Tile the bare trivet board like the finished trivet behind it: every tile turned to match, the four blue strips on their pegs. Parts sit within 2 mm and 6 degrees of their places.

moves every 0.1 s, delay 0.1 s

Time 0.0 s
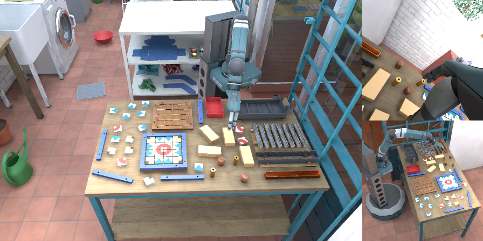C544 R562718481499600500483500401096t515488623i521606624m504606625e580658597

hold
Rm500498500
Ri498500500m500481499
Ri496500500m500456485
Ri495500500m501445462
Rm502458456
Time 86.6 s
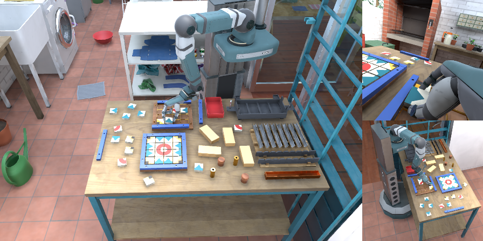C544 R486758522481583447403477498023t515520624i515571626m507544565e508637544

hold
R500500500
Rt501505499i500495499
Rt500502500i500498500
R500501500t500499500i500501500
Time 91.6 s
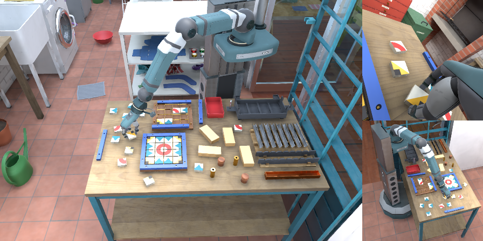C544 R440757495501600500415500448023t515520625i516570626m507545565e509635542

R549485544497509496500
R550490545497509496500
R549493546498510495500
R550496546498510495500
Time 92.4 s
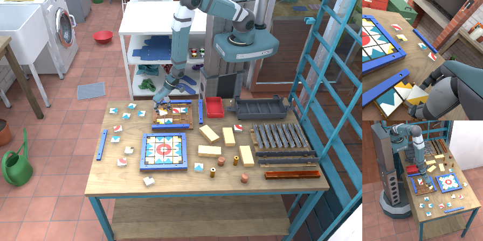C544 R480749532509599490404506473023t515520625i516570626m507545565e513608554

R549507546498513496500
R544511540498512496500
R533514530498510497500
R520512519499507498500
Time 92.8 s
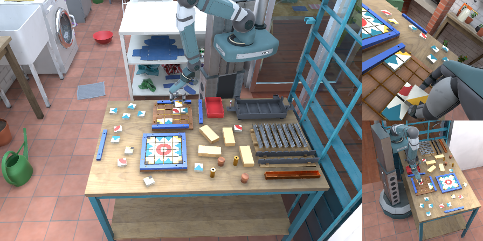C544 R502752552512598483401511492023t515520625i516570626m507545565e508612561

R509507509
R502502503
hold
hold
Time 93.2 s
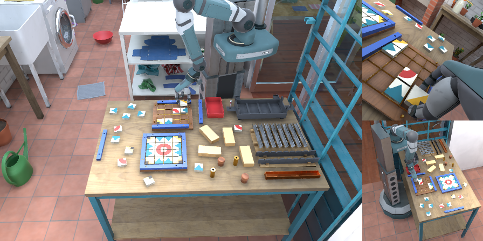C544 R506754555513598482401512496023t515520625i516570626m507545565e506615562

hold
R500502500500499501500
R500504499500499502500
R500507499
R500508500
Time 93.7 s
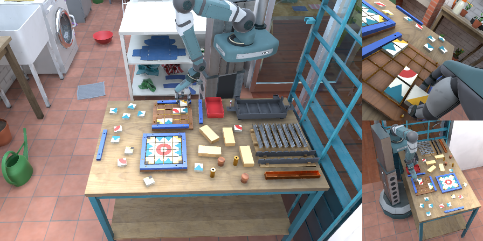C544 R506756555511598482401511496023t515520625i516570626m507545565e505617562

R500508500
R500507500
hold
hold
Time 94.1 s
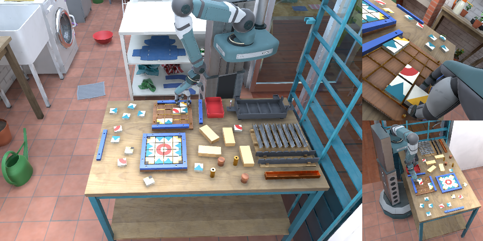C544 R505759555511598482401511496023t515520625i516570626m507545565e504620561

R500500500
hold
Rt500505499i500494499
R500500500t500502500i500498500
R500501500t500499500i500501500
Rt500497500i500503500
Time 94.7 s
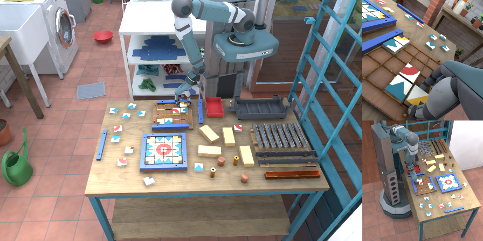C544 R505759555511598482401511496024t515519625i515571626m507545565e504621561

R499498500t500495500i500505500
R492489500500501500500t500488499i500514499m500499504
R482481501499504501500t500492500i500511500m500499507
R464483503497507502500t500496500m500499507
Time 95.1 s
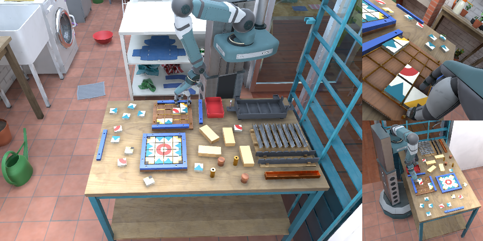C544 R503756555511598482401510497036t515511624i515580626m507544567e506616563

R448489504496510503500t500501500i500501500m500500505
R440494504496511503500m500500503
R438497504496510503500
R438500504496510504500
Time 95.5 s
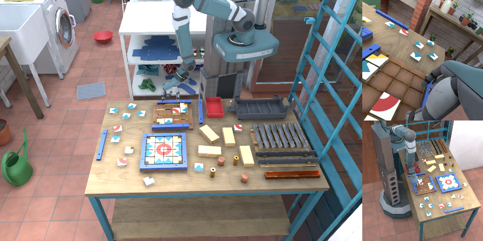C544 R481752555504597475401507510039t515510624i515584626m507543573e505612569

R439501505495509504500
R439502505496509504500m500500501
R438504505496508504500
R439507505496508504500
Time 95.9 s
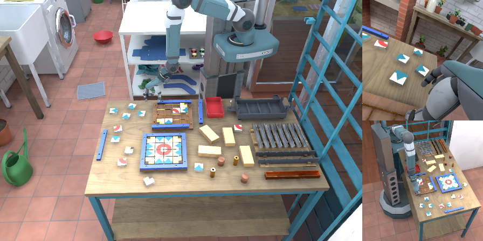C544 R455753556496595469403504523038t515510624i515584626m507543574e502618573

R443509505496507504500
R454512504496506504500
R468514504497504503500
R484510503
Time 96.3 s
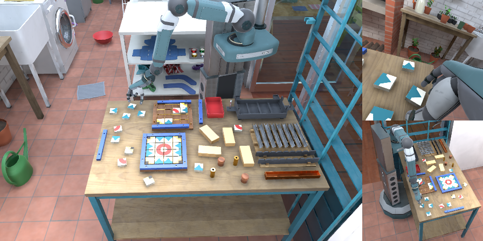C544 R432757557489593464405501532038t515510624i515584626m507543574e498629575

hold
hold
hold
hold
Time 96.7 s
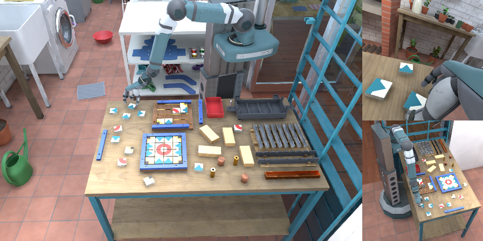C544 R430759558487592464406500533038t515510624i515584626m507543574e498630575

R500500500
R500503500500500500500t501505500i500496500
R501508500
R501510500i500496500
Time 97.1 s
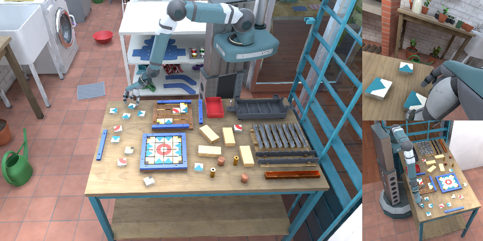C544 R430760558488592464406500533034t515513624i515581626m507543574e498632575

R500510500t500504500i500495500
R500508500t500504500i500495500
R500506500i500494499
R500503500t500504500i500494499
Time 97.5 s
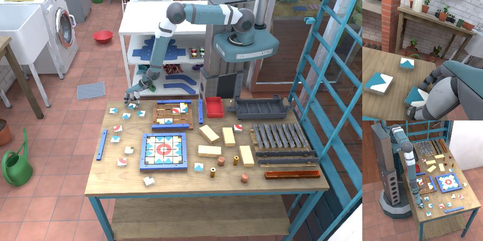C544 R430764558488592464405500533027t515518624i515575626m507543574e497635575

Rt500504500i500495500
Rt500504500i500496500
R500500500t500501500i500499500
R501501500495505503500t500505499i500496499m500500497
R502502502486514507500i500495499
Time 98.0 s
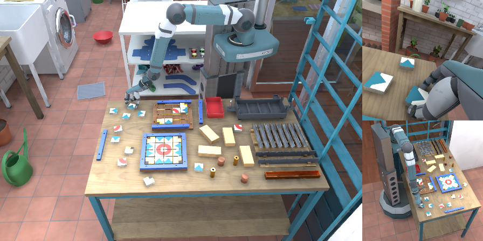C544 R430764557487592463406500533023t515519624i515572625m507543574e497636575

R503503503479519510500t500507499i500493499m500500497
R504503503477519513500m500500497
R504503502482513511500m500500497
R502501501491506506500i501494499m500500497
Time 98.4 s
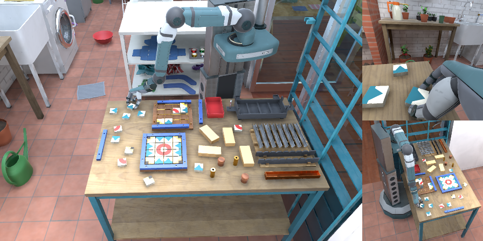C544 R430764558463575445417500556022t515521624i515571625m507543570e496643576

R504494499m500500497
R510483495501498501500
R523477487503495501500m500500497
R538478478505491502500
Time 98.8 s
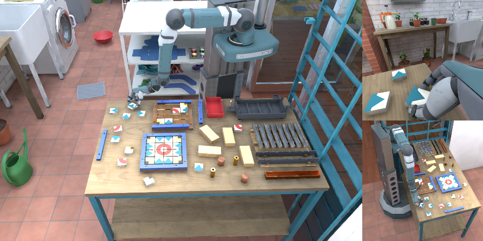C544 R432761557459571443418499557022t515521624i515571625m507544567e497640575

R549484471506489502500
R553488469506487503500
R554490468506486503500
R555492467506486503500
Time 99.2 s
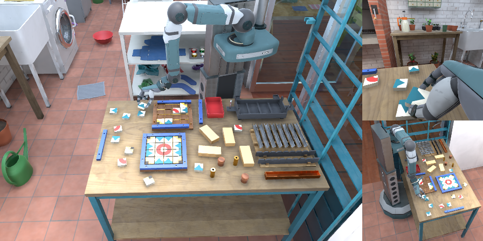C544 R454753546466575443410491542022t515521624i515571625m507543565e500630565

R555494467506485503500
R555496467506484504500
R554498467505483504500
R555500467505483504500
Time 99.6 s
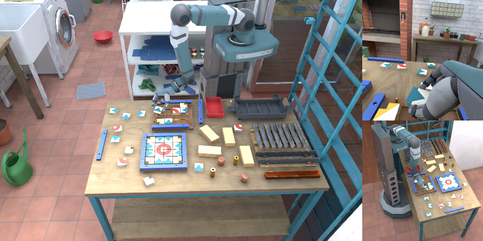C544 R477751533475579443403483520022t515521624i515571625m507543565e505630552

R548504471504484504500
R537509477503487503500
R524509485502492502500
R511505492501496501500
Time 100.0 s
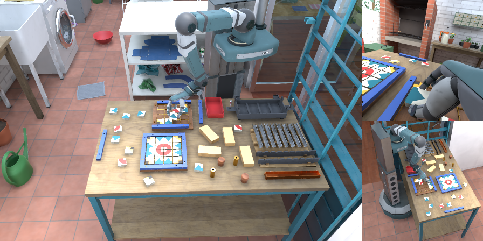C544 R496753524482581444403478499022t515521624i515571625m507543565e510635541

hold
hold
hold
hold
R501502500498501500500
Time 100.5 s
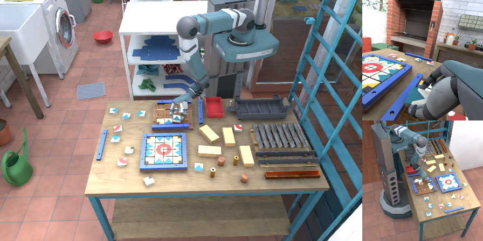C544 R497754522483581444403477496022t515521624i515571625m507543565e510636541

R501504500497501500500
R501506500
R500507500
R500508500
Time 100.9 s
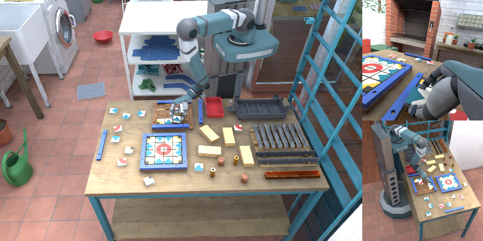C544 R497756522482579442403477498022t515521624i515571625m507543565e510639540

R500508500
hold
hold
hold
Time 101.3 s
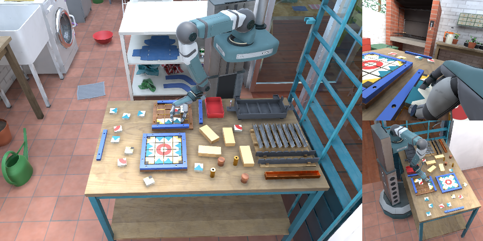C544 R497759522482579442403477498022t515521624i515571625m507543565e510642540

R500501500t500503500i500497500
Rt499500500i500499500
Rt500498500i500502500
R499498499t500496500i500504500
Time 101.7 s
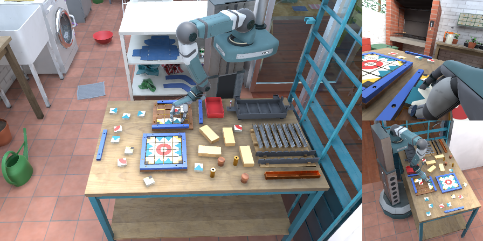C544 R497759522482579442403477498024t514519624i515572626m507543565e510642540

R494488495504498501500t501490500i500512500m500500502
R486478488509494504500m500500505
R472478475517487509500t500494500i500507500m500500506
R460484464525480513500t500498500m500500506
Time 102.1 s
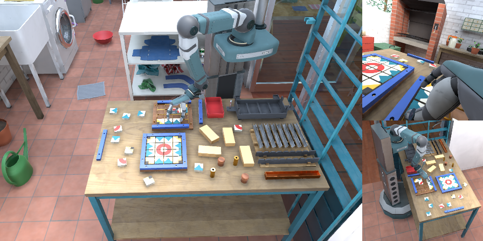C544 R493753519483584448404474489037t515511624i515583626m507543568e511635540

R453490458529477515500m500500504
R452494456529476516500m500500503
R452498456529475517500
R453501456528475517500
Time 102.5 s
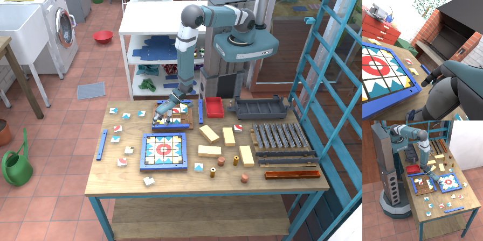C544 R471750500472594482426467441039t515510624i515584626m507543574e516623538

R454505457528475517500
R454507457528475517500
R455511459527475516500
R458514461525476516500
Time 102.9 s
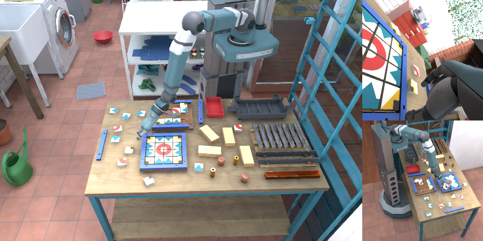C544 R450753482452588505461484409039t515510624i515584626m507543574e516632534

R466518469519480513500
R477519479513486509500
R489513489507493505500
hold
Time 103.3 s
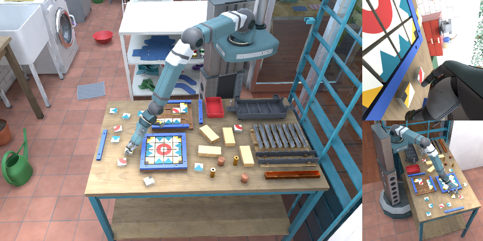C544 R439759473438578511483500402039t515510624i515584626m507543574e515647532

hold
hold
R501506500t500505500i500496500
R500511500
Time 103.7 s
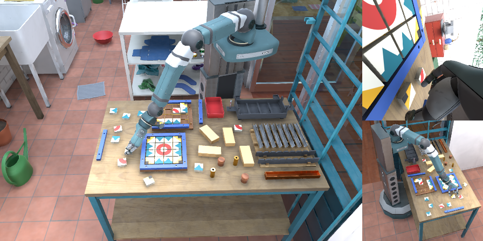C544 R439760473438578511483500401038t515511624i515583626m507543574e516648532

R500512500i500496500
R501510500t500504500i500495500
R501506500i500495500
R501505500t500503500i500494500
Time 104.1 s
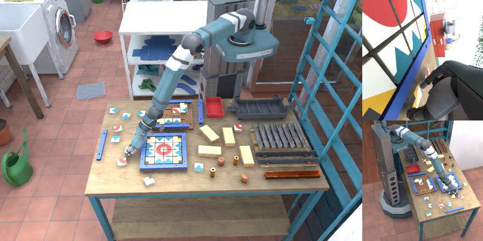C544 R439764473438578511483500401029t515516624i515577626m507543574e516652532

R500502500t500504500i500494500
Rt500504500i500494500
Rt500504500i500494500
R500499500499502498500t500501500i500497500
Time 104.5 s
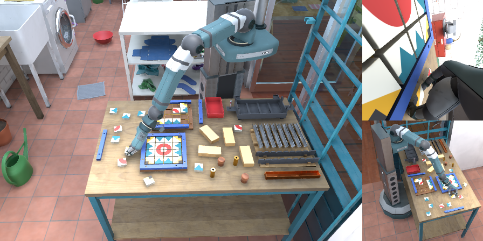C544 R439765473438578511483500401024t515519625i515571626m507543574e516652532

R497499501497509489500t500505499i501494498m500500499
R494498503494517480500t500507499i501493498m500500497
R493498504492522477500t501509498i501492498
R494498504490526477500t501509499m500500497
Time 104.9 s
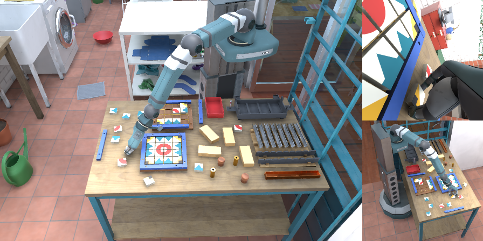C544 R438764474461591515462499407023t515519624i515570625m507543572e514653533

R495498504488528479500t501508499m500500497
R495499505486529481500m500500497
R495500506485530484500
R496500506484530486500m500500497
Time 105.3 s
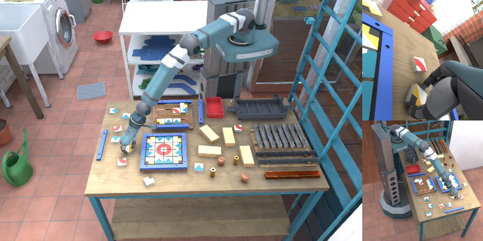C544 R437764475494600506427500431023t515519624i515570625m507543568e513655536

R497500506483530488500
R497500506481530490500
R498501507479529492500m500501498
R499501507478528493500
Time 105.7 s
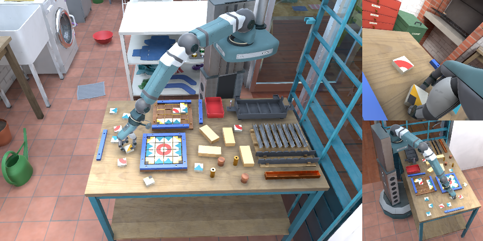C544 R436764477506597478405499469023t515519624i515570625m507544566e511653538

R500502507476527495500
R500502507473525498500
R501504507471523500500
R502504506470520502500
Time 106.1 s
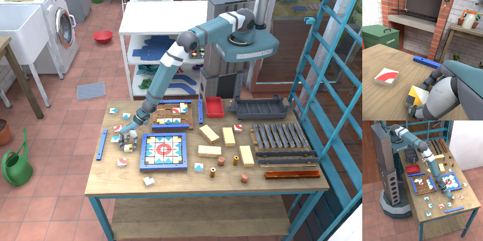C544 R436764478496581442400499506023t515519624i515570625m507544565e510653539

R502505505469517504500
R503505504472513505500
R502503503482507504500
R501499502
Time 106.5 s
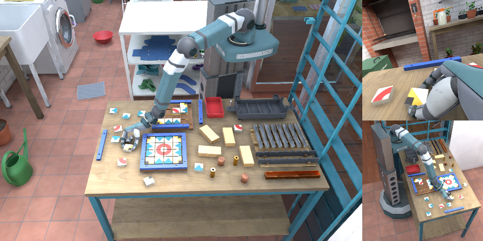C544 R436765479479555419403500525023t515519624i515570625m507544565e511662540

R504487503
R511475506501499501500
R525471514502498502500
R540475523503497503500
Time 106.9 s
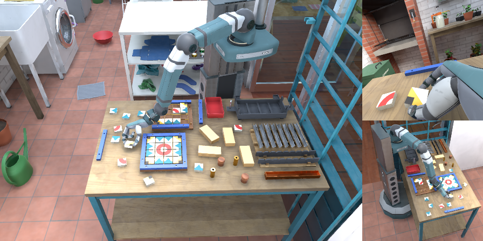C544 R441757483479554419403498524023t515519624i515570625m507544565e510650539

R549481527504497504500
R552487528505496504500
R553492528505496504500
R554494529505496504500
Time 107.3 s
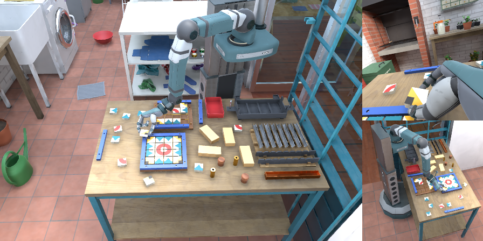C544 R462750496479558422402491519023t515519624i515570625m507544565e511637539

R554496529505496504500
R554498529505496504500
R554500529505496504500
R554502529504496504500
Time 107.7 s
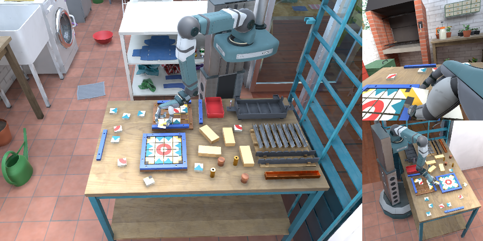C544 R481749507480562425402485514023t515519624i515570625m507544565e511635539

R553505528504496504500
R551507527504496504500
R542511522504496503500
R530513515503497502500
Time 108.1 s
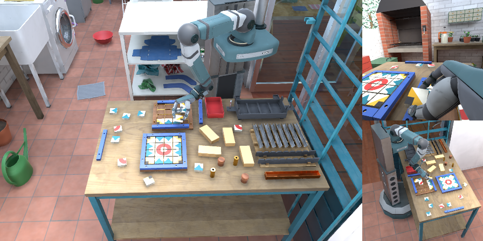C544 R504752521480566428403478507023t515519624i515570625m507544565e511646537

R516509507
hold
hold
R500500500
hold
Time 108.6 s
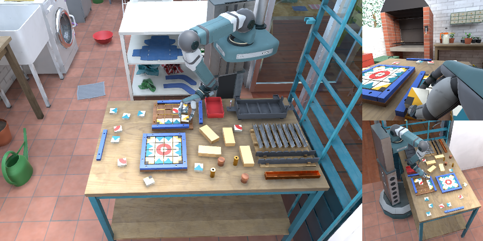C544 R508754523481567428403478506023t515519624i515570625m507544565e512650536

R500502501499500501500
R500505502498500502500
R500507502499500502500
R500507501
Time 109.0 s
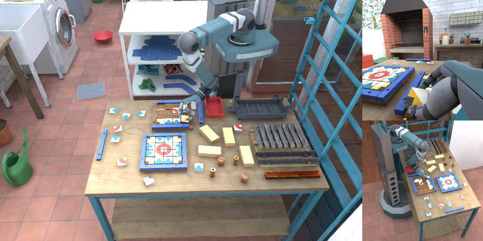C544 R508756523479565427403476506023t515519624i515570625m507544565e512653537

R500506500500500500500
R500506500
R500504500
hold
